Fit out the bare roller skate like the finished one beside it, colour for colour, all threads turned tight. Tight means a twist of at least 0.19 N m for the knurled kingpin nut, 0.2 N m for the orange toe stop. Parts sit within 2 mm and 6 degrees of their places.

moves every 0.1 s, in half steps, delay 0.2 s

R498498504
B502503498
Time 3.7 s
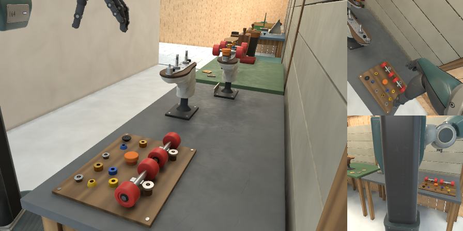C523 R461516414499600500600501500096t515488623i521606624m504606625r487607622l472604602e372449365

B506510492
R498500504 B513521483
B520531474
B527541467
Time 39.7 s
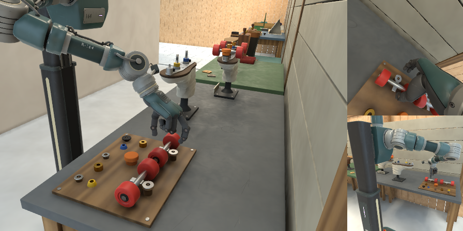C523 R505592419499600500594500465070t514504624i524589625m506589625r490541566l479539560e407512409

hold
hold
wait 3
R499512502
R500526500
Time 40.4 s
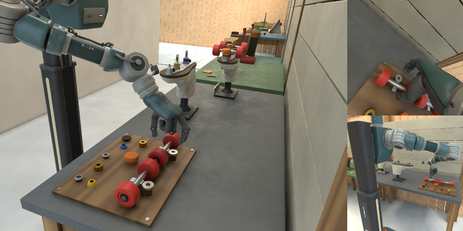C523 R505592419500600500594500465070t514504624i524589625m506589625r490541566l479539560e407512409

R500536500
R500538500
R499534502
R498530504
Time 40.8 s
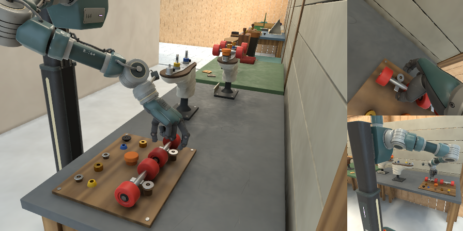C523 R505599419499600500594501465070t514504624i524589625m506589625r490541566l479539560e408515410

R500520504
R499514502498502499500
R499506502
hold
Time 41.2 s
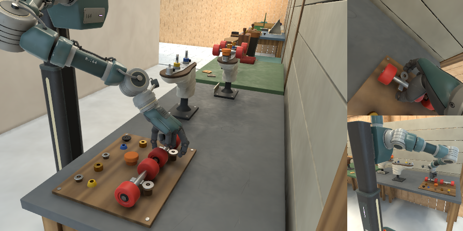C523 R505604419500600500593500465070t514504624i524589625m506589625r490541566l479539560e409518411

hold
Rt501503500i500497500m500497500
Rt501505500i500495500m500495500
Rt500505500i500495500m500495500
Rt500505500i500495500m500495500
Rt500505500i500495500m500495500
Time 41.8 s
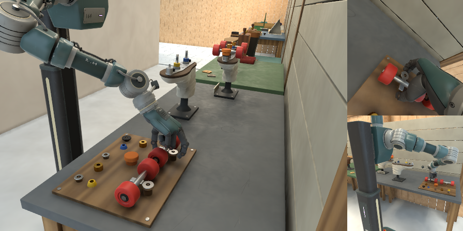C523 R505604419500600499593500464063t515507624i524586625m506586625r490541566l479539560e409518411

Rt500508500i499496500r500500499l500500499
Rt502525497i499488499m500489498r500500497l500500498
Rt503541490i498480497m500482495l501500497
R499498502t503541489i498479497m500481495r500500497
R499492502t503537490m500480495r500500497l501501497
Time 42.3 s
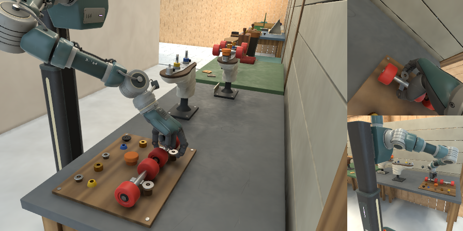C523 R505604419500600499593500464055t515512625i524582625m506582625r490541565l479539559e409518411

R499486502t502531493i498483497m500484496
R499478502t502523496i498486499m500487498r500500497l500500498
R499470502t501517497i499490499m500491498r500500497l500500498
R499450502t501512499i499492500m500493499l500500498
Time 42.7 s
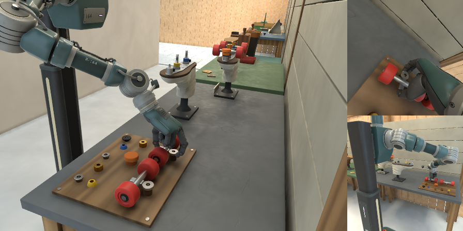C523 R505603419500600499593500464054t515513625i524582625m506582625r490541561l479540555e409517411

R499432506t500509499i499494499m500495499r499501497l500501498
R501414516500506500500t500507500i499495500m500496500l500501498e490466490
R501406532500514500500t500510499e499468493
R508404554502526501500t501515499i499493500m500494499r500501499l500501499e515478497
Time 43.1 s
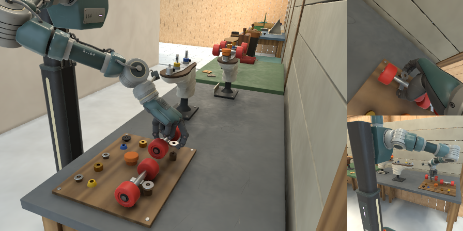C523 R505592419500600499593500464056t515511624i524582625m506582625r490541558l479540553e406512409

R509408573502536501500t501521497i499490499m500490498e535490503
R511410581500540500500t502523497i499488499m500489498r500501499e553494508
R511410583500542500500r500501499e566494512
R511410583500542500500t501521497i499489499m500490498e577494518
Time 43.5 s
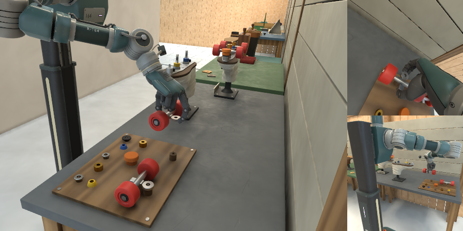C523 R507574430500600500584500446055t515512624i524582626m506582625r490542557l478541552e412509409

R511410583502542501500t501519498i499490499m500491498e588494526
R511410583502542501500t501518498i499491499m500492498l500501499e596488533
R510412584502542501500t501517498e599482539
R510414587499542502500t501516498i499492499e607468550
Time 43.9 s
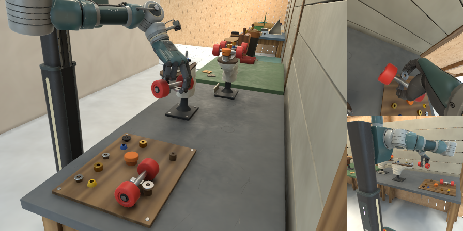C523 R509556445501600500565500424055t515511625i524581626m506582625r490543556l478541551e429507414

R512418592499542502500m500493499e610440558
R515428601502544501500e608404569
R516438606502544501500
R516450610502546501500e591372598
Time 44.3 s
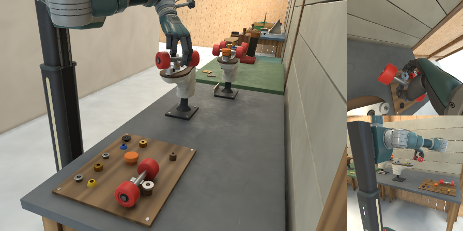C523 R512540462500600500541499409055t515511624i524581625m506582625r490543556l478542551e450496425

R513466616501546503500e580386610
R515478617500546500500e570414619
R514490618500544500500e563446624
R516500619502542501500e554460628
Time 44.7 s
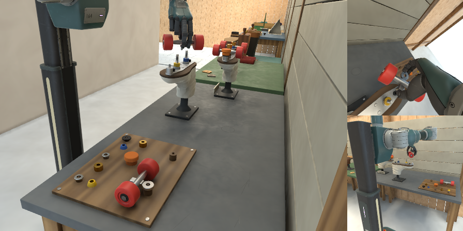C523 R515531484500600500510500401055t515511624i524582625m506582625r490543556l478542551e467474446

R514504618502540501500e546482626
R513508616502538501500e537498622
R512512606500536500500e528506614
R509524577501526498500e520516585
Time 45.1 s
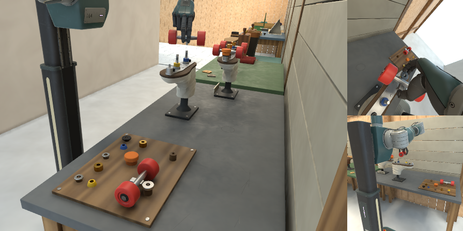C523 R519531507500600499481499402055t515511624i524582625m506582625r490543556l478542551e477470471

R505534546501516498500
R502530517
R500518504
R496508498e504514497
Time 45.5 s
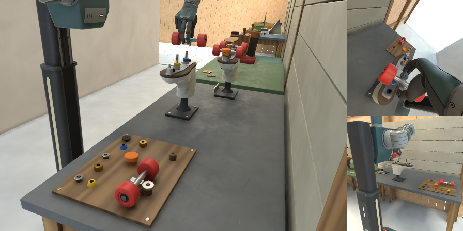C523 R521537521500600499465499406055t515511624i524582625m506582625r490543556l478542551e481473483

R496502500500500500500e502512496
hold
hold
hold
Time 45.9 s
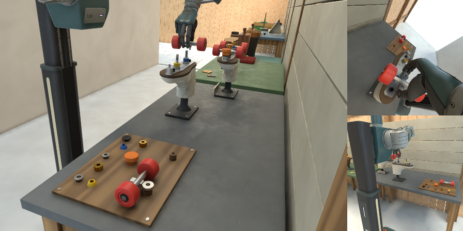C523 R521539521500600499465500406055t515511624i524582625m506582625r490543556l478542551e481475483

hold
hold
R496498498
hold
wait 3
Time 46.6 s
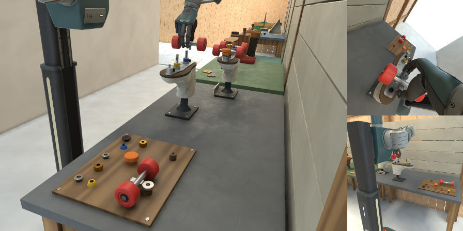C523 R521539521500600500465500406055t515511624i524582625m506582625r490543556l478542551e481475483

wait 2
R497510501497502501500
R497520501495502504500
R497522501
R497514501
R497510501
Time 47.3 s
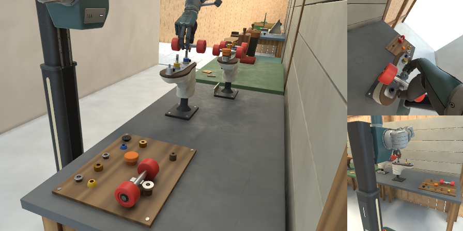C523 R521542521498600497464497407055t515511624i524582625m506582625r490543556l478542551e481477484

R497508501
R497506501
hold
R497498501
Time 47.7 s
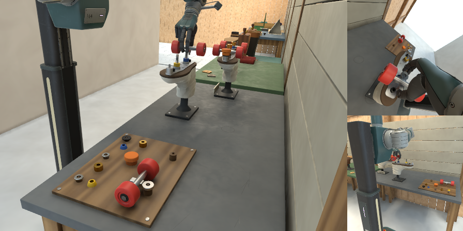C523 R521544521498600497464497407055t515511624i524582625m506582625r490543556l478542551e482479484

hold
Rt502516498i498491499m501492498
R497504501
R497516501
